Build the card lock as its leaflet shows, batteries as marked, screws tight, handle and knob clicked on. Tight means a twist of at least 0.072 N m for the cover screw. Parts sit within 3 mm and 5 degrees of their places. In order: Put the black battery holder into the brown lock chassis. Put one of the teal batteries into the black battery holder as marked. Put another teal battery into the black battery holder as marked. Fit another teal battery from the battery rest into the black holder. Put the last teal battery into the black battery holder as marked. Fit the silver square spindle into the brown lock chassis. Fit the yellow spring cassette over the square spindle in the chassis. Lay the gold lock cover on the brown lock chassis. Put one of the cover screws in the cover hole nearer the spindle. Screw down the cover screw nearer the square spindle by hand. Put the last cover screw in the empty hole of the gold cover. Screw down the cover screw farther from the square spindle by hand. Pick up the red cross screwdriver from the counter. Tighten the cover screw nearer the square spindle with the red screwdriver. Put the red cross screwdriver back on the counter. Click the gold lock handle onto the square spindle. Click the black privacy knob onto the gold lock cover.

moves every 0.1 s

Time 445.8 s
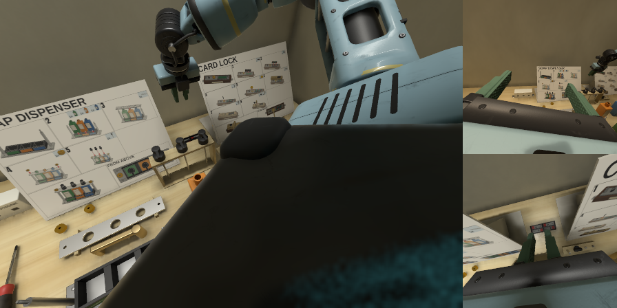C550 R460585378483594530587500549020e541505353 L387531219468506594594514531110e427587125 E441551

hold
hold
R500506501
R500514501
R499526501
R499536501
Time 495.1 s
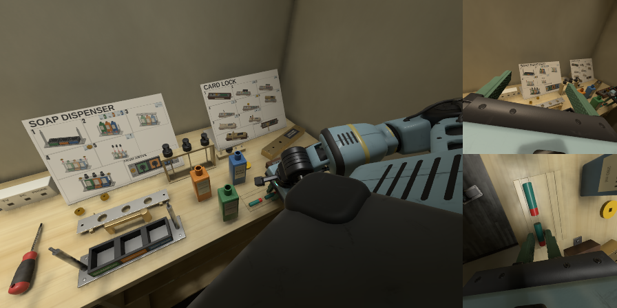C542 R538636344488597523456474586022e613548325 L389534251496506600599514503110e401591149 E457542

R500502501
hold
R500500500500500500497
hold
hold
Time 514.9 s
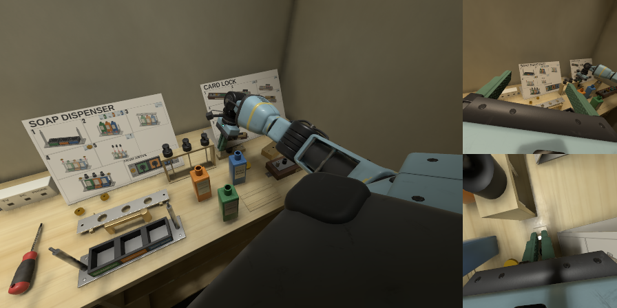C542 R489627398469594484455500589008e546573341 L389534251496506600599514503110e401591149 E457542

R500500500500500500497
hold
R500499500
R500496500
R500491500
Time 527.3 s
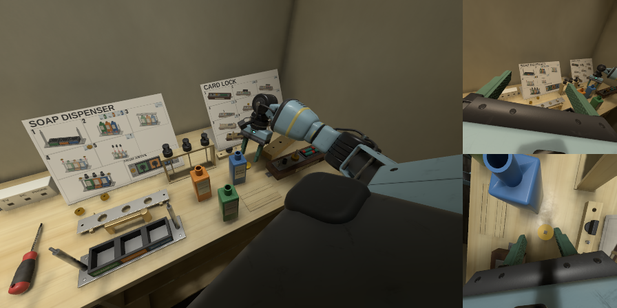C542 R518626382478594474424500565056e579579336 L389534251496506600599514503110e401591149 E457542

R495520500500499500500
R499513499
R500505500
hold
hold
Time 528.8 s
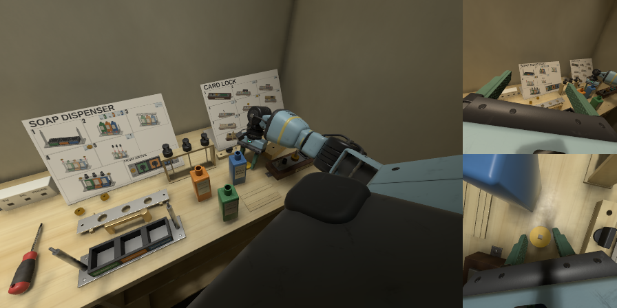C542 R517638384480594472419500559048e573582336 L389534251496506600599514503110e401591149 E457542

R500500500500500500495
R500500500500500500495
R500500500500500500495
R500500500500500500495
R500500500500500500495
hold
R500500500500500500495
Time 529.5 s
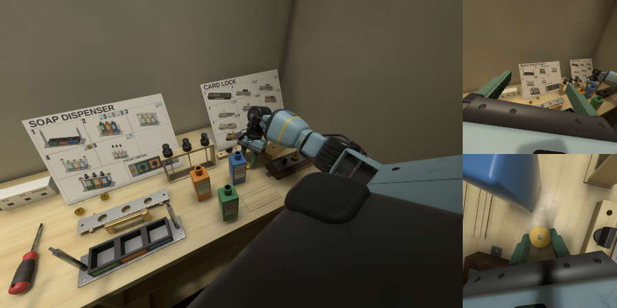C542 R517638384480594472419500559040e573582336 L389534251496506600599514503110e401591149 E457542

R500499500
R500495500
R501489500500500500504
R504480500
R508472501500499500500
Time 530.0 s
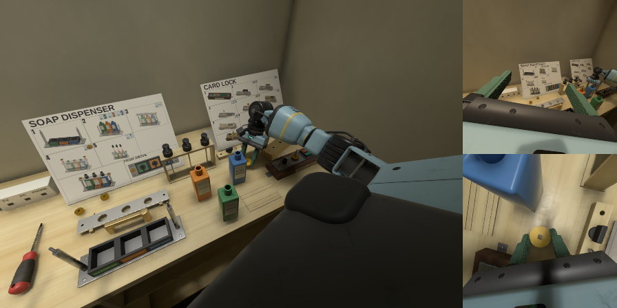C542 R519631384480594473419500559040e575580336 L389534251496506600599514503110e401591149 E457542

R516464501
R523459501500499500500
R527458501
R529460501499499500500
R536472501499498500500e525478497
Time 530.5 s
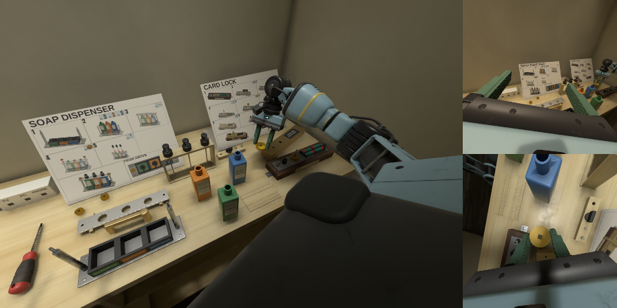C542 R530611384480594472418500557040e585571337 L389534251496506600599514503110e401591149 E457542

R542485502e529479494
R547494502500499500500
R550499501500499500500
R551500502500499500500
R548501502499498500500
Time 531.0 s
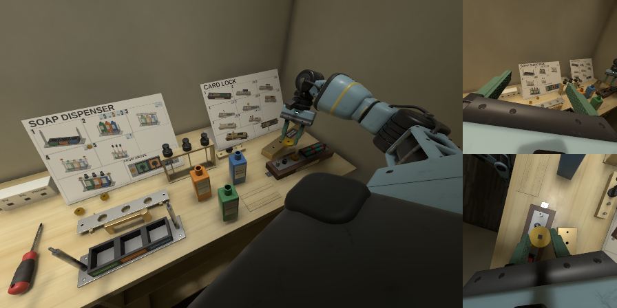C542 R556607385481594472417499555040e601560332 L389534251496506600599514503110e401591149 E457542

R537507501
R521513501
R509515501
R503512500
hold
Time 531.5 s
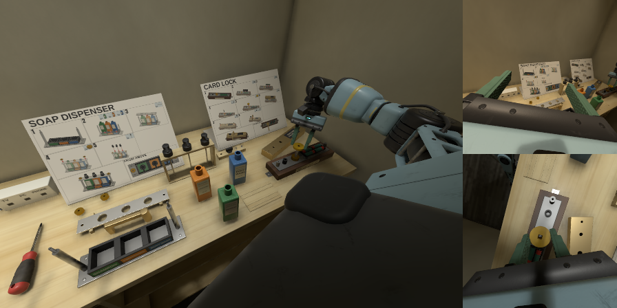C542 R568613386481594471416500554040e605558330 L389534251496506600599514503110e401591149 E457542

R500502500
hold
hold
R500502500501500500500
R500504501
R500507501
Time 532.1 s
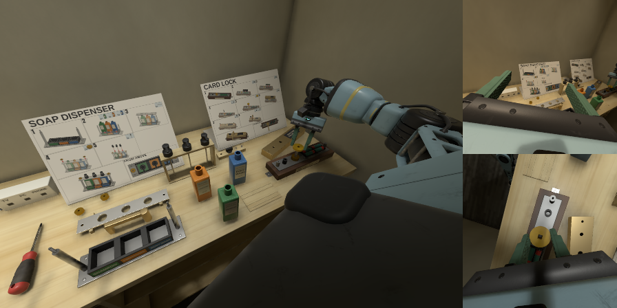C542 R568614386481594472416500554040e605558330 L389534251496506600599514503110e401591149 E457542

R500509500
R500508500
R500505500
hold
R500501500
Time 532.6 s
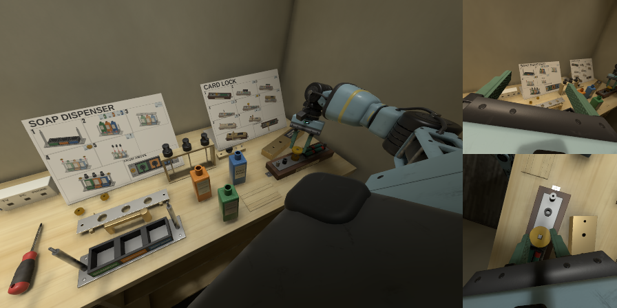C542 R568618386481594472416500554040e605560330 L389534251496506600599514503110e401591149 E457542

hold
hold
R500501500
R500504500
R500508500
R500511500
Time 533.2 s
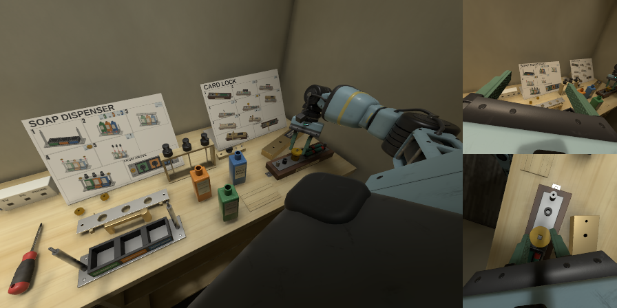C542 R568620386481594472416500554040e605560330 L389534251496506600599514503110e401591149 E457542

R500513500
R500512500
R500509500
R500505500
R500502500
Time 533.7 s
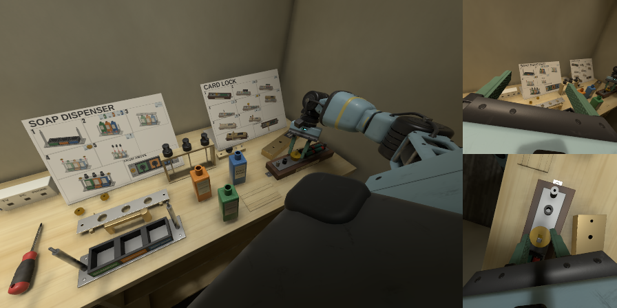C542 R568625386481594472416500554040e604563330 L389534251496506600599514503110e401591149 E457542

hold
hold
R500501500500500500512
hold
hold
hold
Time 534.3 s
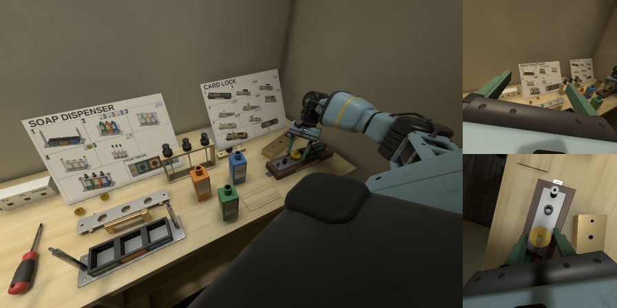C542 R568625386481594471416500554052e604563330 L389534251496506600599514503110e401591149 E457542

R500497500
R500494500
R500487500
R500479500
R496478501500505498526
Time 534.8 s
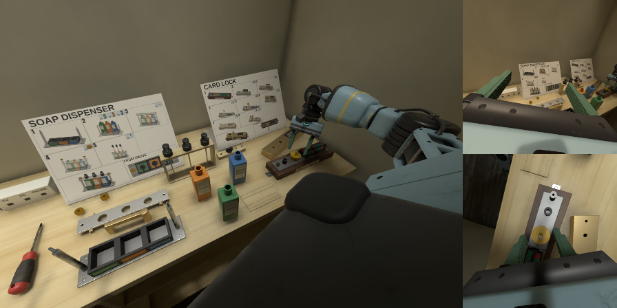C542 R568619386481594472416499554052e605560330 L389534251496506600599514503110e401591149 E457542

R489483502500513496500
R482490504501521494500
R477498506502529492500
R474503506502533490500
R473504506502534490500
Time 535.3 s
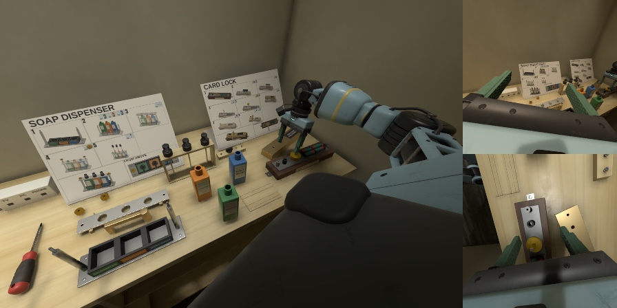C542 R556615388485597483453508588078e603560331 L389534251496506600599514503110e401591149 E457542

R472504506503535491500
R472503506503535493500
R473503506503535494500
R473503506504535494500
R473503506504535495500
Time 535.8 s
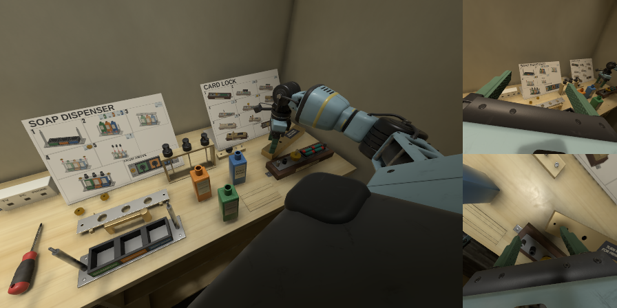C542 R541617392491600498519504598078e596566334 L389534251496506600599514503110e401591149 E457542

R473503506505535496500
R473503506506535497500
R473502506506535498500
R474502506507535499500
R473503506507535500500
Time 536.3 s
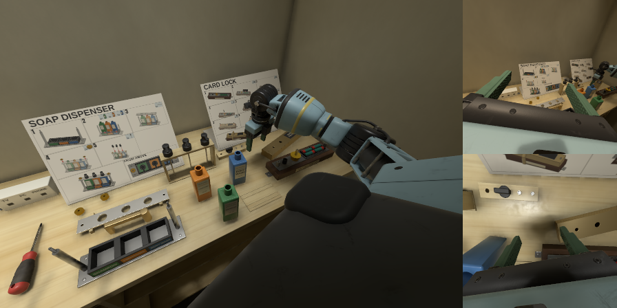C542 R526618395499599513576493564078e585572337 L389534251496506600599514503110e401591149 E457542

R473503505507535501500
R473502506508535502500
R473503506509535503500
R473503506509535504500
R473502505509534505500
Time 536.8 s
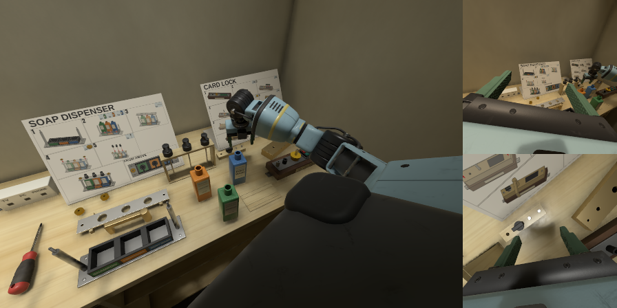C542 R511620398506596526600493501078e570579338 L389534251496506600599514503110e401591149 E457542

R475502505509532504500
R480501504507526503500e476502501
R487501503505518502500e485498501
R493500502503509501500e492498501
R497501500501503501500
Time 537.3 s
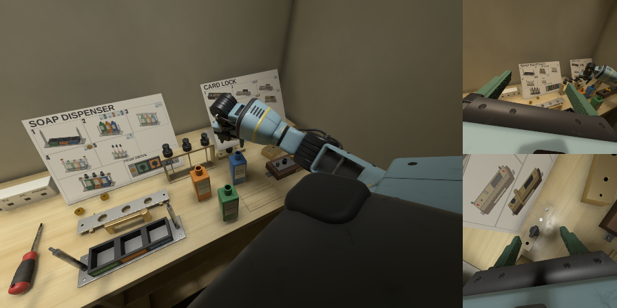C542 R502621400512594532594499466078e559580339 L389534251496506600599514503110e401591149 E457542

hold
hold
B502500496
B509500485
B519499470
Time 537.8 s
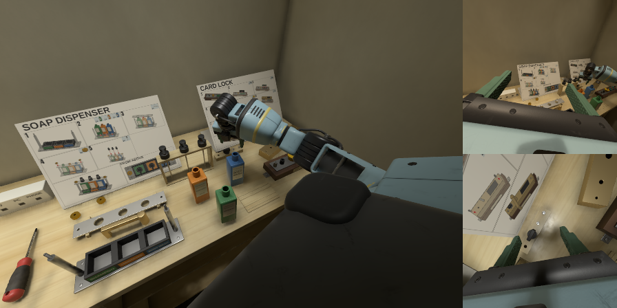C542 R502620400511594533594500466078e557580339 L389534251496506600599514503110e402591147 E457542

B528499455
B535498444
B539498437
B542497432
B541497431
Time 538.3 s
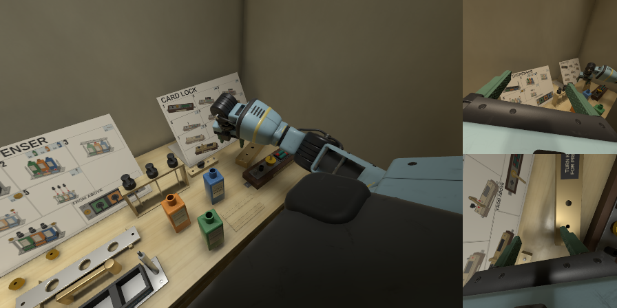C542 R503621400512594532594500466078e557580338 L389534251496506600599514503110e404591144 E457542

B539497435
B534498444
B528498455
B519499469
B509500484
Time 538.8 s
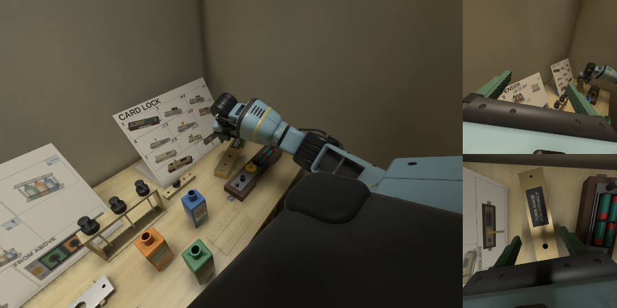C542 R503621399512594532594500466078e559580338 L389534251496507600599514503110e402591147 E457542

hold
hold
hold
hold
hold
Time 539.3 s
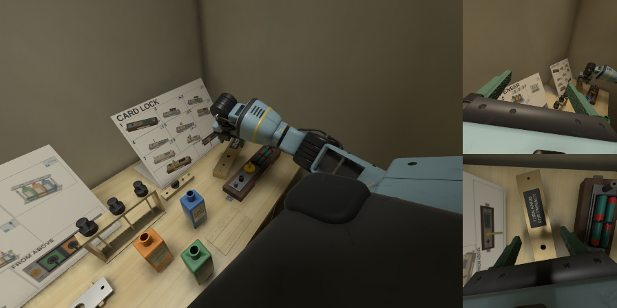C542 R503621400512594532594500466078e559580339 L389534251496506600599514503110e401591149 E457542

hold
hold
E503501
E521504
E552509
E584514
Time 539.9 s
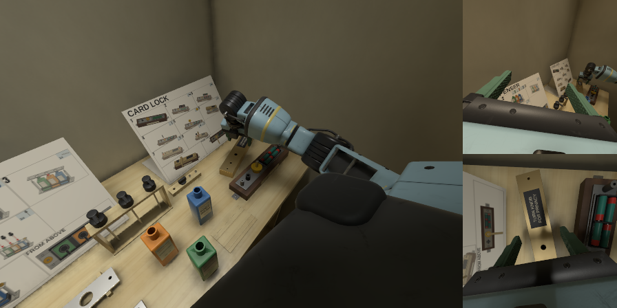C543 R517620399514594531591500458078e568580334 L391534261504506600599514495110e395590158 E462543

E604517
E606517
E588514
E556509
hold
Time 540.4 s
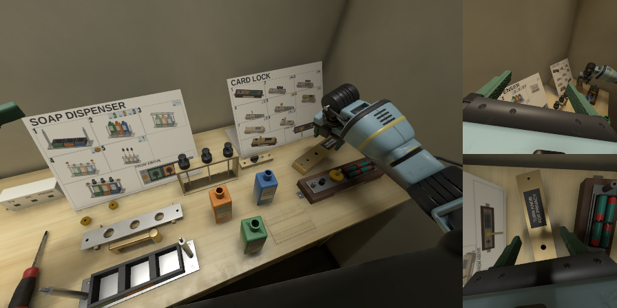C548 R597619373527594521560500420078e610578291 L420532311551506585584514448110e374589219 E491548

hold
hold
hold
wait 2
R500508499
R501516498
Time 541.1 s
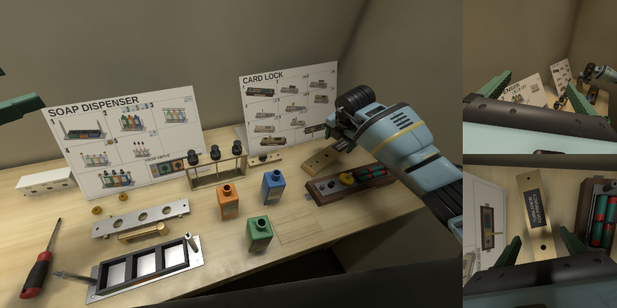C548 R602619370528594520557500418078e613578287 L423532314554506584583514445110e374589224 E493548

R501516499
R500510500
hold
R500501500
R500500500
hold
R500501500
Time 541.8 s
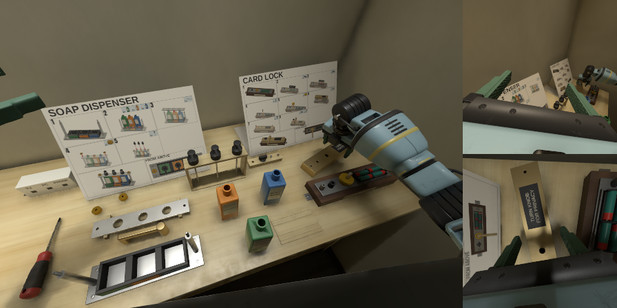C548 R602625369528594520557500418078e612580286 L423532314554506584583514445110e374589224 E493548

R501506503
R502511506500501500500
R502515504
R501517501
R500514500
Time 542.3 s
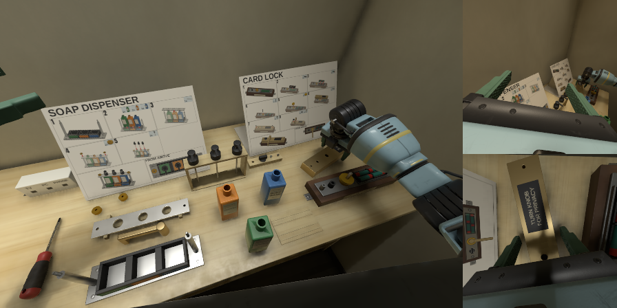C548 R603631371528594519556500417078e610582286 L423532314554506584583514445110e374589224 E493548

R500508500
R500504500
hold
hold
R500500500500500500460
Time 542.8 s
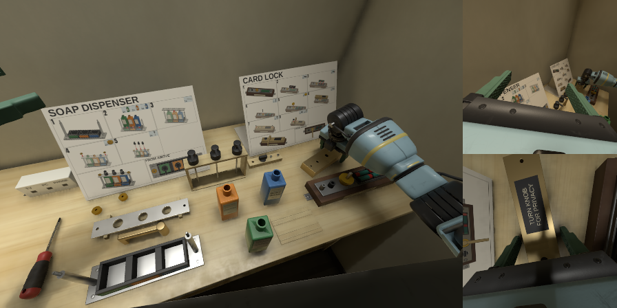C548 R603633371528594519556500417078e610582286 L423532314554506584583514445110e374589224 E493548

R500500500500500500460
R500500500500500500460
R500500500500500500460
R500499500500500500490
R500496500500500500490
R500492500500500500490
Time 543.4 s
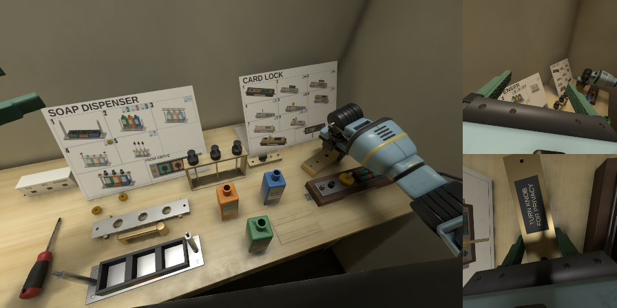C548 R603633371528594519556500417058e610582286 L423532314554506584583514445110e374589224 E493548

R500485500
R500479499
R500473496500501500500
R501469491500503500500
R503464483500505500500e518485495
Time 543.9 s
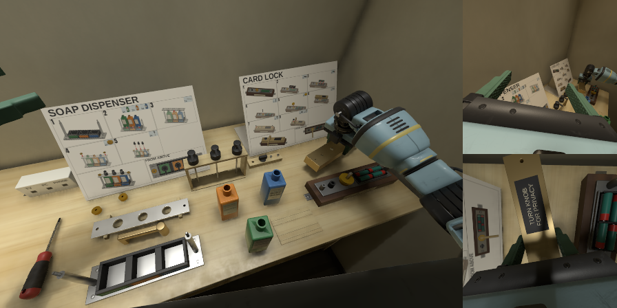C548 R603621369529594519554500416058e613579286 L423532314554506584583514445110e374589224 E493548

R503463476500507500500e524479491
R505470467500509500500e527481486
R506481459499510500500e527487479
R506493454499510500500e528488475
R507498454500511500500e528488472
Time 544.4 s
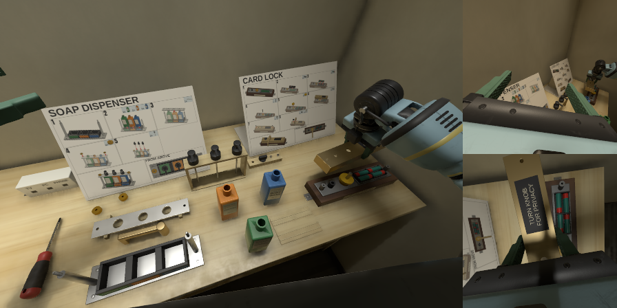C548 R606608350532594514540501408058e628570277 L423532314555506584582514445110e374589224 E493548

R506505460499509500500e521493476
R504510471499507500500
R502516484
R500519495
R500515499
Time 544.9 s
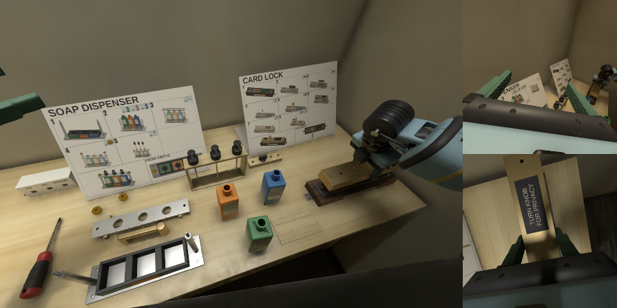C548 R608615337533594510530500405058e634569269 L423532314554506584583514445110e374589224 E493548

R500509500
hold
R500500500
hold
hold
R500501500
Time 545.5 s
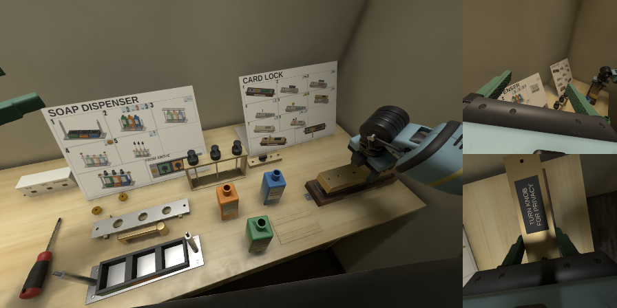C548 R608617337533594510530500405058e634570268 L423532314554506584583514445110e374589224 E493548

R499504500501501500500
R499507500
R499508500500500500500
R500507500
R500505500
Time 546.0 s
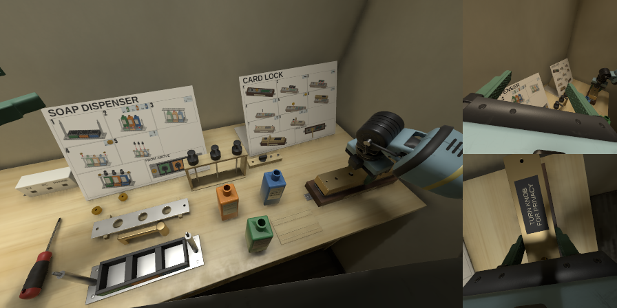C548 R608621337533594511530500404058e634571268 L423532314554506584583514445110e374589224 E493548

hold
hold
hold
R500501500
R500504500
R499508500
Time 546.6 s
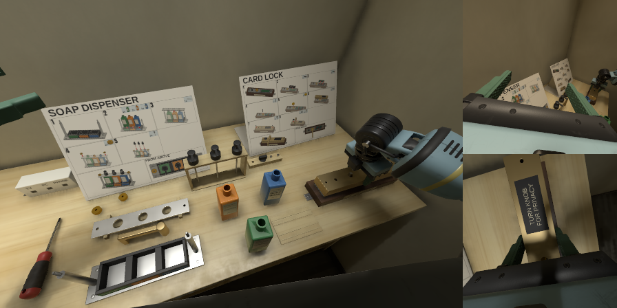C548 R608623337533594510530500404058e634572268 L423532314554506584583514445110e374589224 E493548

R499510500
R500508500
R500505500
hold
hold
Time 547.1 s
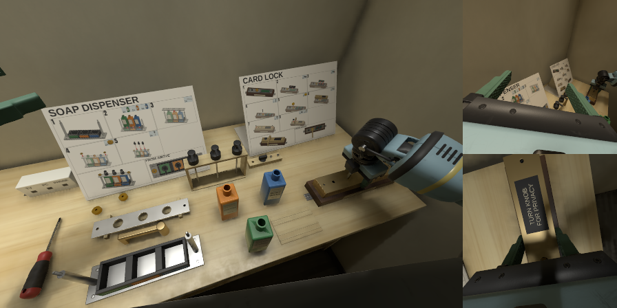C548 R608626337533594510530500404058e633573268 L423532314554506584583514445110e374589224 E493548

hold
R500503500500500500514
hold
hold
R500500499501500500500
